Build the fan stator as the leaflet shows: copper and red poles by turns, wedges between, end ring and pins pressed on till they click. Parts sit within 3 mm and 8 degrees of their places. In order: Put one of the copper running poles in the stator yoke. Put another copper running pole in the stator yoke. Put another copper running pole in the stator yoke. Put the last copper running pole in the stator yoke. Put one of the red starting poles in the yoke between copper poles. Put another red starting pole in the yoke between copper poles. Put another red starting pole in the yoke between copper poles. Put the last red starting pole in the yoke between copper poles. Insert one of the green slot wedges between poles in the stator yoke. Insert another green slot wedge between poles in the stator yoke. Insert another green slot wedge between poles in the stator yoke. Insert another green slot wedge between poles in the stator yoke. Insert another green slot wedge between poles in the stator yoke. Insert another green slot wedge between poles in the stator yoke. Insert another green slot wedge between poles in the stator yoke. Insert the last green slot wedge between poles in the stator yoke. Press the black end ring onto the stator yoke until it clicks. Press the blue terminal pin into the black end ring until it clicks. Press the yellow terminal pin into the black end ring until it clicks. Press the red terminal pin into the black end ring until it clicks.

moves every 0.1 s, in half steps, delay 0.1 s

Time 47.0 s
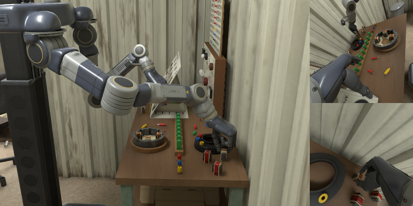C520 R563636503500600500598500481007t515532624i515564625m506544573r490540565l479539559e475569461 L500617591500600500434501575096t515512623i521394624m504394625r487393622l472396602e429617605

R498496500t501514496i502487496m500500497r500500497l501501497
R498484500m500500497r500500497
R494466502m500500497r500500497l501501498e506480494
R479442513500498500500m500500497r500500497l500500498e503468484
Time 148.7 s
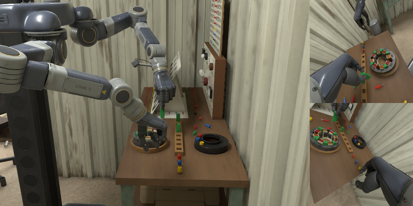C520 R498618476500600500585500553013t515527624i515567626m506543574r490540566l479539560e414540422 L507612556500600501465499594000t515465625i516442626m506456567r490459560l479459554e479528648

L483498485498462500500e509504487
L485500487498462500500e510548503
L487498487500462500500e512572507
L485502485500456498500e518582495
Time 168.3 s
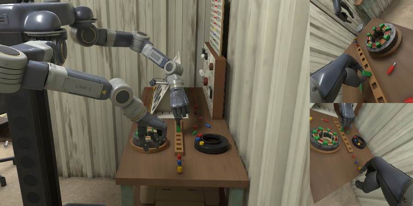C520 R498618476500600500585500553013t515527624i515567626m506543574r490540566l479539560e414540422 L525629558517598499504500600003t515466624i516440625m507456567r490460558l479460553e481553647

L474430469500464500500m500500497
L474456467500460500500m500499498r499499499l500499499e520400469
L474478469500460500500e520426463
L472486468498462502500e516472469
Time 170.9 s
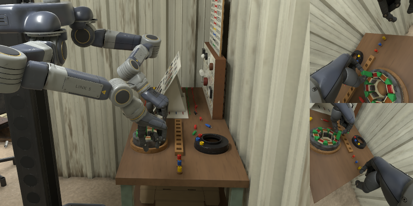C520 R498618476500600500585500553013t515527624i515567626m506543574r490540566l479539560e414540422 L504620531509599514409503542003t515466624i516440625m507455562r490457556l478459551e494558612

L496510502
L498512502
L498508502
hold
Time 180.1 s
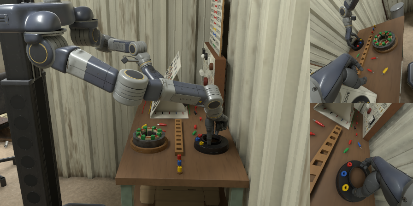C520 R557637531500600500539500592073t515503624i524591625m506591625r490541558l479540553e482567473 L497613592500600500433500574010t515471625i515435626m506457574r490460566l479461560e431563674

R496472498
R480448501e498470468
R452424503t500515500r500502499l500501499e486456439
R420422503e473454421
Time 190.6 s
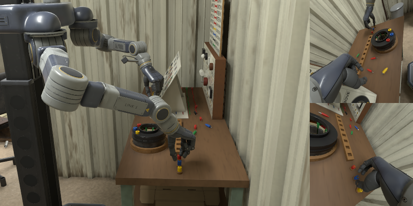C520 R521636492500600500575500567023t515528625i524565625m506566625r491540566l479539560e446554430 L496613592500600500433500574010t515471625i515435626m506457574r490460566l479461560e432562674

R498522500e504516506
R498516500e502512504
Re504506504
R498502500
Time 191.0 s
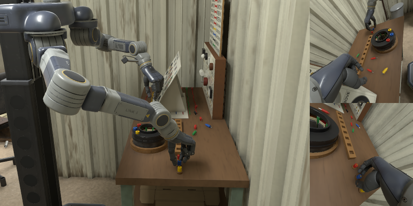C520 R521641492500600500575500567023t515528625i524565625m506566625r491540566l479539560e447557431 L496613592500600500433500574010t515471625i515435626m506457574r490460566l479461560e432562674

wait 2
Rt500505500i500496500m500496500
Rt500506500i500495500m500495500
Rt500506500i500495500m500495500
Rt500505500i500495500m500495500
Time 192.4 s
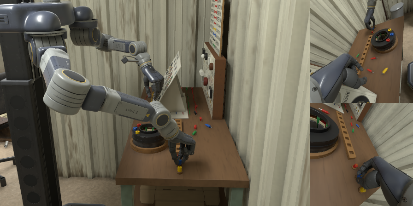C520 R521639493500600500575500567005t515537624i523557626m507558625r491540563l479539557e447556431 L497613592500600500433500574010t515471625i515435626m506457574r490460566l479461560e432562674

R460420540e497434490
R438418566r499500497e500432494
R421430583t501513496i499493498m500493497r499500497l500500498
R413458589t501515495i499493497m500492496l500500498
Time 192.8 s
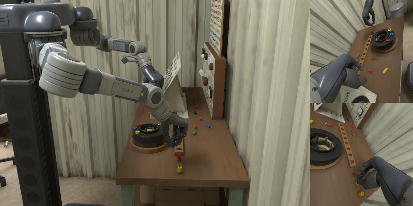C520 R511622503501600500574500567005t515537624i524557625m506558625r490540560l479540554e446542429 L496613592500600500433500574010t515471625i515435626m506457574r490460566l479461560e432562674

R413484591t502516494i498492497m500491496r500501498l500500498
R415498591r500501498l500501498
R415500589
R421498583t501516494r500501499l500501499
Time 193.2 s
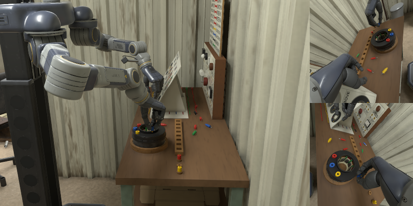C520 R495619521500600500575500567005t516537624i524556625m506558625r490541557l479540552e449550431 L496613592500600500433500574010t515471625i515435626m506457574r490460566l479461560e432562674

R432500572e549558545
R455506547e536536536
R477510521r500502499l500501500
R490508507
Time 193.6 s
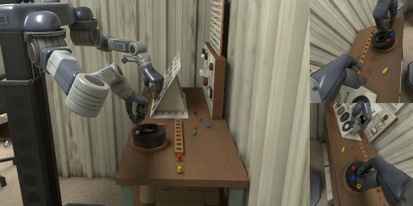C520 R481619536500600500575500567005t516538624i523557625m506558625r490541556l478541551e458562439 L496613592500600500433500574010t515471625i515435626m506457574r490460566l479461560e432562674

hold
hold
hold
hold
hold
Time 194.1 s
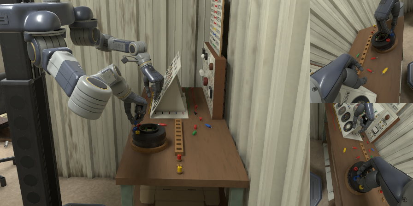C520 R480620537500600500575500567005t516538624i523557625m506558625r490543556l478542551e458564440 L496613592500600500433500574010t515471625i515435626m506457574r490460566l479461560e432562674

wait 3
R498500498
hold
R498500498
hold
hold
R498504496502502498500
R496508496504504496500
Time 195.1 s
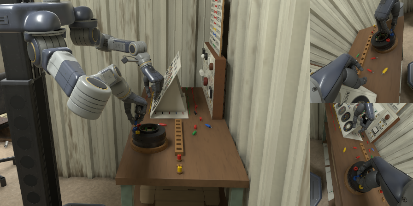C520 R480621536501600500575499566005t516538624i523557625m506558625r490543556l478542551e457564439 L497613592500600500433500574010t515471625i515435626m506457574r490460566l479461560e432562674

R496508496
R498506498
R500508500t500513496i499493498m499492497
R500508500t500510497i499495498m499493497
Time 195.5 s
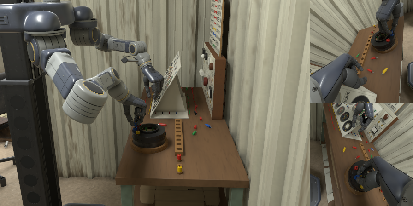C520 R479622536502600502576497565005t515537624i524557625m506558625r490543556l478542551e456566439 L496613592500600500433500574010t515471625i515435626m506457574r490460566l479461560e432562674

R498506498t500512496i499494498
Rt501514495i499494497m500492496
Rt501516494i499493497
hold
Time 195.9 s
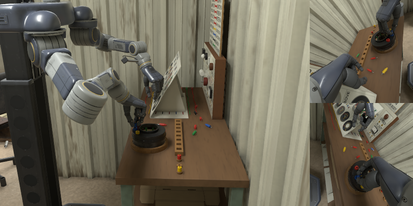C520 R479623536502600502576497565004t515537624i524556625m506557625r490543556l478542551e455567439 L496613592500600500433500574010t515471625i515435626m506457574r490460566l479461560e432562674

hold
R500508498
R500512498
R500514498
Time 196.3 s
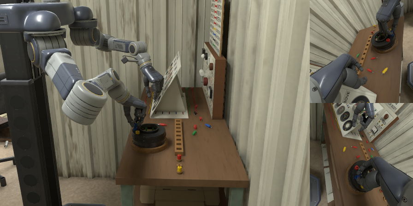C520 R479623536502600502576497565004t515538624i524556625m506557625r490543556l478542551e455567439 L496613592500600500433500574010t515471625i515435626m506457574r490460566l479461560e432562674

R500514500
R500514500
R500514498
hold
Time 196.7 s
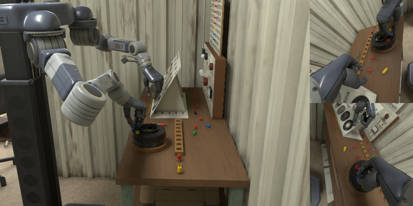C520 R479624536502600502576497565004t515537624i524555624m506557624r490543556l478542551e455568439 L496613592500600500433500574010t515471625i515435626m506457574r490460566l479461560e432562674

hold
R500510498
R500508498
R500506498
R500504498
hold
R500504498
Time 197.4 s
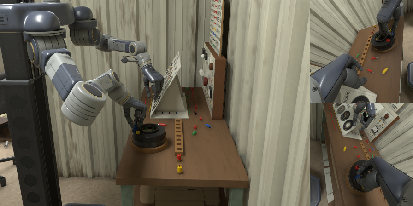C520 R479624536502600502576497565004t515537624i524555625m506557625r490543556l478542551e455568439 L496613592500600500433500574010t515471625i515435626m506457574r490460566l479461560e432562674

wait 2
Rt501508498i499497499m500496499
Rt500501500i500499500m500499500
Rt500498500i500501500m500502500
Rt500497500i500503500m500503500
Rt500497500i500504500m500504500
Rt500495500i500506500m500506500r500499502l500499501
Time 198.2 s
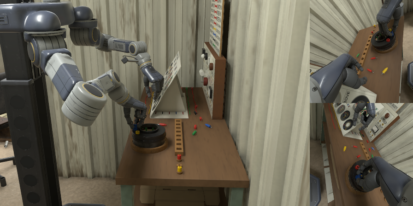C520 R480625536502600501576498565010t515534624i525559625m506559624r490543556l478542551e455568439 L497613592500600500433500574010t515471625i515435626m506457574r490460566l479461560e432562674

Rt500495500i499506500m500508501r500497503l501498505
R498500500502500500500m501509502r500498506l500499503
R498500500m501508502r500499504l501498505
Rm501507502l501499504
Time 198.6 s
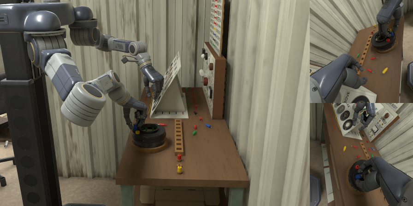C520 R480625536502600502576497565020t515529624i524565625m506564624r490541561l478540555e454568439 L496613592500600500433500574010t515471625i515435626m506457574r490460566l479461560e432562674

Rr500500502
Rm500505502r500500502l500500502
R498494500i500500501m500505503r500500502l500500502
R498480500r500500502
R507470490m500500501r500500502
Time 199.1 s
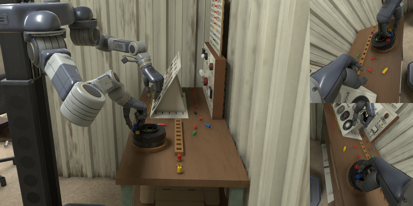C520 R480624536502600502576497565023t515529624i524565625m506568626r490541563l479539559e454568439 L496613592500600500433500574010t515471625i515435626m506457574r490460566l479461560e432562674

R522470471m500496499
R539478446m500495498r500500501
R556490423498500500500e459416456
R565498410498500502500
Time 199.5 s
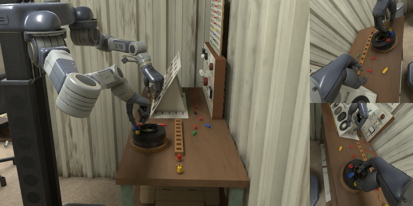C520 R486618528502600502576497565022t515529624i524565626m506566625r490541565l479539560e449554431 L496613592500600500433500574010t515471625i515435626m506457574r490460566l479461560e432562674

R569500406500498502500
R571500406
R571500406498500500500
R571506406
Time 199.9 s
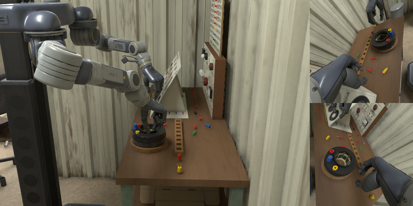C520 R502619507501600501575499566021t515529624i524565626m506565625r490541566l479539560e444534428 L496613592500600500433500574010t515471625i515435626m506457574r490460566l479461560e432562674

R571522406
R565544412500498500500
R554564425
R537564448
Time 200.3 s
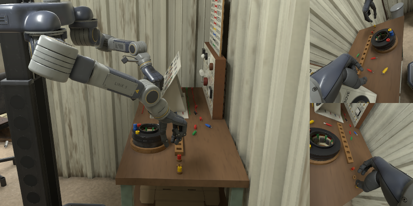C520 R515624489500600500575500566021t515529624i524565626m506565625r490541566l479539560e442539427 L496613592500600500433500574010t515471625i515435626m506457574r490460566l479461560e432562674

R517544475
R504522494498500500500
hold
R498500500
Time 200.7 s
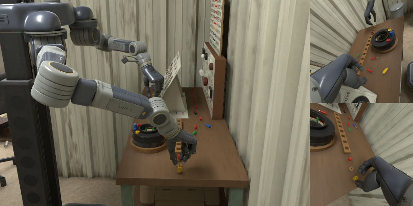C520 R521634482500600500575500566021t515529624i524565626m506565625r490541566l479539560e441551427 L497613592500600500433500574010t515471625i515435626m506457574r490460566l479461560e432562674

hold
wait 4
R498498502
R498496502
hold
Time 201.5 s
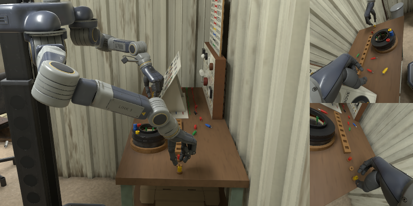C520 R521634482500600500575500566021t515529624i524565626m506565625r490541566l479539560e442551428 L496613592500600500433500574010t515471625i515435626m506457574r490460566l479461560e432562674

hold
hold
R498508500
R498516502
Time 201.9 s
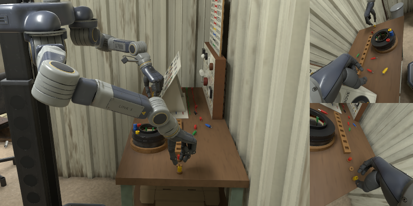C520 R521634482500600500575500566021t515529624i524565626m506565625r490541566l479539560e442551428 L496613592500600500433500574010t515471625i515435626m506457574r490460566l479461560e432562674

R500524502e504518504
R500526500e508516506
R498524500500498500500e504514504
R498516500
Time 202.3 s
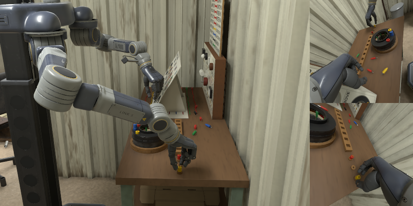C520 R521639482500600500575500567021t515529624i524565626m506565625r490541566l479539560e442554428 L497613592500600500433500574010t515471625i515435626m506457574r490460566l479461560e432562674

R498508500
hold
hold
Rt500503500i500494499m500496500
Rt500504500
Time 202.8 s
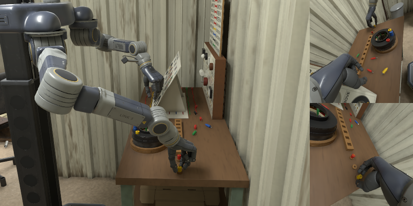C520 R521641482500600500574500567020t515529624i524563626m506564625r490541566l479539560e443555429 L496613592500600500433500574010t515471625i515435626m506457574r490460566l479461560e432562674

Rt500504500i500494500m500496500
Rt500504500i500496500m500495500
Rt500504500i500496500
Rt500504500i500495500m500495500
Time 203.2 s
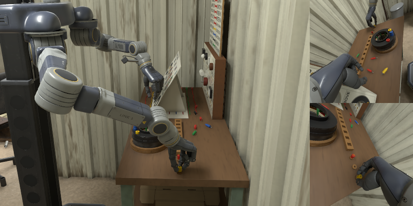C520 R521641482500600500574500567010t515534624i524557625m506559625r490541566l479539560e443555429 L496613592500600500433500574010t515471625i515435626m506457574r490460566l479461560e432562674

Rt500499500i500495500m500498500
Rt500504499i499499499m500498499
R498496500t501512496i499497498m499496498r500500498l500500498
R498482500t502519493i498495497m499494496r500500497
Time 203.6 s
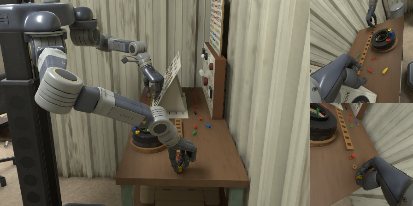C520 R521641482500600500574500567007t515534625i524555625m506557625r490541565l479539560e443555429 L496613592500600500433500574010t515471625i515435626m506457574r490460566l479461560e432562674

R496462502i498493497m499493496l501500497
R487436513t501516495i498492497m500491496r500500497
R474418530t501514495r500500497l501501497e498424492
R451412557
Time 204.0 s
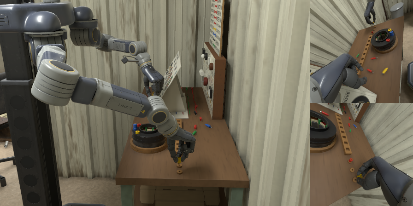C520 R518628485500600500574500567004t516537624i523555625m506558625r491540561l479540556e441545427 L496613592500600500433500574010t515471625i515435626m506457574r490460566l479461560e432562674

R431422582t501515495r499500497l500500498
R419452593l500500498
R418480597r500501497l500500498e529460520
R416496599e524532507
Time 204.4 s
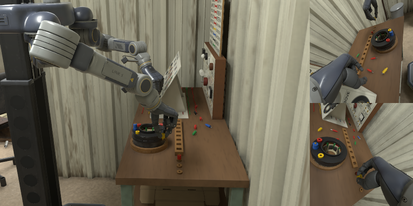C520 R504617501500600499574500567004t516537624i523555625m506558625r490540559l479540554e443528429 L496613592500600500433500574010t515471625i515435626m506457574r490460566l479461560e432562674

R418500597502500502500r500501498l500501498e522580499
R423500591e532594506
R433502580e539586520
R453512555r500502499l500501499e533564522
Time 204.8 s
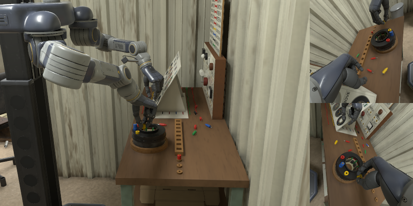C520 R487617522499600500574500567004t516537624i523555625m506558625r490541556l478541552e449541430 L496613592500600500433500575010t515471625i515435626m506457574r490460566l479461560e432562674

R476520527
R490516509
R496506500500500500500
hold
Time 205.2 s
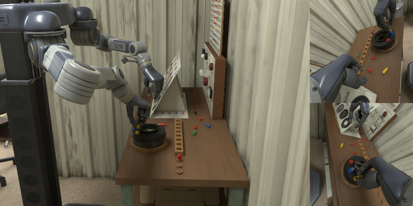C520 R483620528499600500574500567004t516537624i523555625m506558625r490543556l478542551e453551433 L497613592500600500433500574010t515471625i515435626m506457574r490460566l479461560e432562674

R498500500
hold
hold
Rt500515495
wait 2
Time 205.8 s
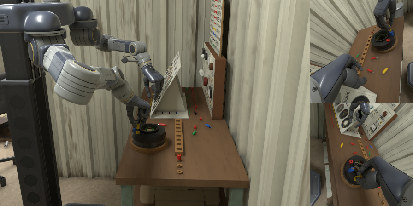C520 R483620528499600500574500567004t515537624i523555625m506558625r490543556l478542551e453552433 L496613592500600500433500574010t515471625i515435626m506457574r490460566l479461560e432562674

hold
hold
R498500498
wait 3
R496504500498498494500
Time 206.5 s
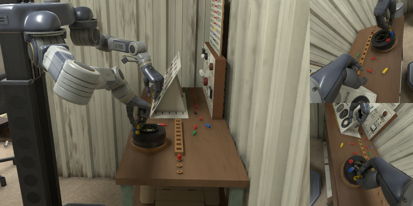C520 R483620527499600500574500567004t515537624i523554625m506558625r490543556l478542551e453552433 L496613592500600500433500574010t515471625i515435626m506457574r490460566l479461560e432562674

R496508500497496490500
R496508500
R498506498
R498508498i499494498
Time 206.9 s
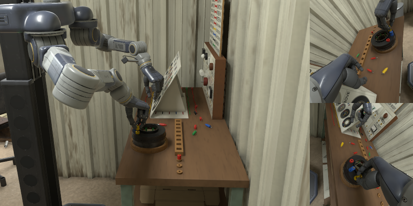C520 R482622528504600499573498569004t515536624i523554625m506558625r490543556l478542551e452555433 L496613592500600500433500574010t515471625i515435626m506457574r490460566l479461560e432562674

R500508498
R500506498498500500500
hold
hold
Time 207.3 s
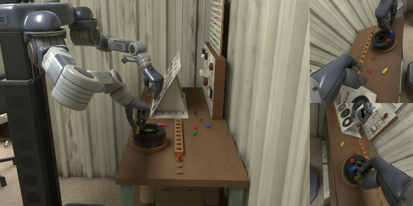C520 R482623528504600499573498569004t515537624i524554625m506558625r490543556l478542551e452555433 L496613592500600500433500574010t515471625i515435626m506457574r490460566l479461560e432562674

R498508498
R498514498
R500516498
R500514498500500500500
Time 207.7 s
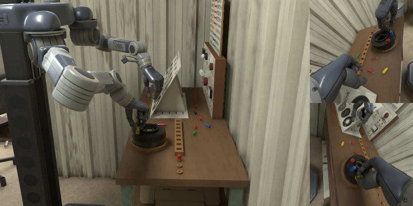C520 R482624528504600498573498569004t515537624i524554625m506557625r490543556l478542551e452556433 L496613592500600500433500574010t515471625i515435626m506457574r490460566l479461560e432562674

R500514498
R500516498
hold
Rt502516494i498494497m499493497
